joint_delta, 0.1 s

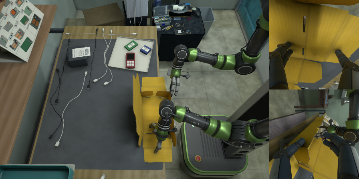R joints 10 -11 111 30 -93 -90, 424 -93 880, 17 93 -34, -5 35 94, 49, tips 0 -34 145, 12 32 147, -12 32 147. L joints -19 8 92 -41 -104 -69, 532 149 819, 23 0 -97, -10 99 -2, 119, tips 0 68 145, 12 -68 146, -12 -67 146. Torso joints 637. Base. Camera 623 476 1890, 1 -51 -86, -100 -1 -1

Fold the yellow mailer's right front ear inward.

R512493504502497488499t500501500i500500500m500500500 L497497471493516521485t500483504i500543503m500500500 T499 B500500500
